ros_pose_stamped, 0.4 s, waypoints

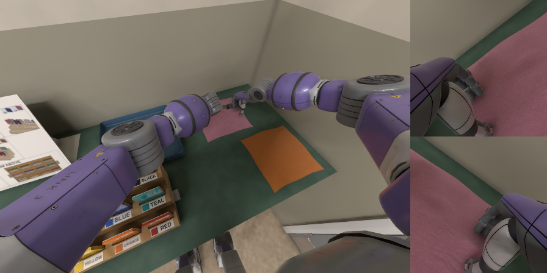R 619 -329 19, 0 0 -100, 99 11 0, 47, tips 15 16 124, 21 78 126, 4 78 125, -13 78 122. L 598 -135 18, 1 1 -100, -99 -11 -1, 47, tips 15 -16 124, 21 -78 125, 4 -78 125, -13 -78 122. Base. Head -15 55. Camera 141 -19 541, 56 -15 -82, -26 -97 0
right_pose: {position: {x: 0.6188, y: -0.3286, z: 0.0190}, orientation: {x: 0.667, y: 0.746, z: 0.001, w: 0.001}}
right_gripper: {position: 0.0465}
right_thumb: {thumb_x: 0.0148, thumb_y: 0.0161, thumb_z: 0.1242}
right_index: {index_x: 0.0210, index_y: 0.0776, index_z: 0.1257}
right_middle: {middle_x: 0.0040, middle_y: 0.0776, middle_z: 0.1255}
right_ring: {ring_x: -0.0126, ring_y: 0.0784, ring_z: 0.1216}
left_pose: {position: {x: 0.5978, y: -0.1349, z: 0.0182}, orientation: {x: -0.746, y: 0.666, z: -0.002, w: 0.005}}
left_gripper: {position: 0.0472}
left_thumb: {thumb_x: 0.0146, thumb_y: -0.0156, thumb_z: 0.1244}
left_index: {index_x: 0.0211, index_y: -0.0778, index_z: 0.1253}
left_middle: {middle_x: 0.0039, middle_y: -0.0779, middle_z: 0.1254}
left_ring: {ring_x: -0.0125, ring_y: -0.0782, ring_z: 0.1219}
base: {forward: 0.0000, left: 0.0000, turn_left: 0.000}
head: {pan: -0.262, tilt: 0.958}

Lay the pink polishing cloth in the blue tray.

right_pose: {position: {x: 0.6193, y: -0.3285, z: 0.0090}, orientation: {x: 0.666, y: 0.746, z: 0.001, w: 0.000}}
right_gripper: {position: 0.0467}
right_thumb: {thumb_x: 0.0150, thumb_y: 0.0155, thumb_z: 0.1246}
right_index: {index_x: 0.0209, index_y: 0.0778, index_z: 0.1257}
right_middle: {middle_x: 0.0040, middle_y: 0.0775, middle_z: 0.1259}
right_ring: {ring_x: -0.0126, ring_y: 0.0778, ring_z: 0.1215}
left_pose: {position: {x: 0.5971, y: -0.1347, z: 0.0091}, orientation: {x: -0.746, y: 0.666, z: -0.002, w: 0.005}}
left_thumb: {thumb_x: 0.0147, thumb_y: -0.0156, thumb_z: 0.1244}
left_index: {index_x: 0.0211, index_y: -0.0779, index_z: 0.1253}
left_middle: {middle_x: 0.0039, middle_y: -0.0771, middle_z: 0.1254}
left_ring: {ring_x: -0.0125, ring_y: -0.0776, ring_z: 0.1218}
head: {pan: -0.260, tilt: 0.958}
